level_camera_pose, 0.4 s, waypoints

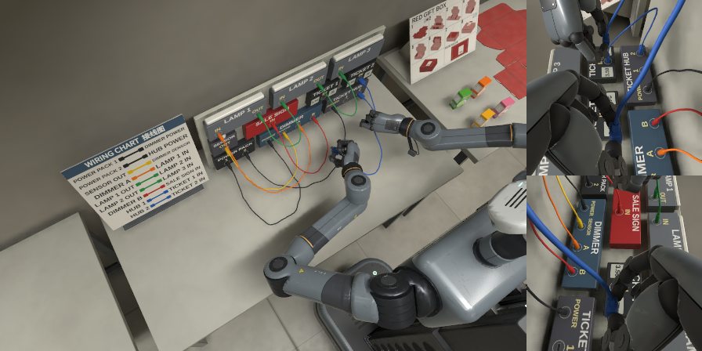R 390 1117 761, -23 59 77, -97 -22 -11, 3, tips 16 35 107, 25 63 109, 6 45 64, -14 43 57. L 250 1119 632, -56 58 59, -59 21 -78, 4, tips 16 -32 108, 25 -60 110, 6 -45 63, -14 -43 57. Base. Camera 1279, 0 90 43, 100 0 0
R597779440477559577403478489003t500500500i500500500m500500500r500500500 L563780408444558559441521422004t500500500i500500500m500500500r500500500 B500500500

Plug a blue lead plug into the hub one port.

R585794461456558569410478462000t505522487i498479486 L568791428458558569426522437000t506476487i498523482
